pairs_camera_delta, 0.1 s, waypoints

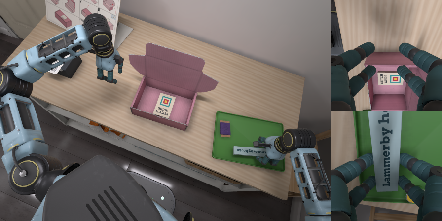R 394 171 828, -5 37 93, 9 -92 38, 28, tips 19 -22 131, 19 22 131, -19 23 131, -19 -22 131. L -201 -138 772, -5 38 92, 30 -87 38, 31, tips 18 24 131, 19 -24 131, -19 -24 131, -19 24 131. Base. Camera 862, 6 -38 -92

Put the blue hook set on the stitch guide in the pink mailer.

R: position x=+1 y=-5 z=-12 rotation rx=-0.4 ry=-0.2 rz=+0.0 grip=-15 thumb thumb_x=+0 thumb_y=+9 thumb_z=-2 index index_x=+0 index_y=-14 index_z=-5 middle middle_x=+0 middle_y=-14 middle_z=-4 ring ring_x=+0 ring_y=+14 ring_z=-5 | L: position x=+0 y=+0 z=+0 rotation rx=+0.0 ry=-0.4 rz=-0.6 grip=+1 thumb thumb_x=+0 thumb_y=+0 thumb_z=+0 index index_x=+0 index_y=+0 index_z=+0 middle middle_x=+0 middle_y=+0 middle_z=+0 ring ring_x=+0 ring_y=+0 ring_z=+0 | base forward=+0 left=+0 turn_left=-0.1
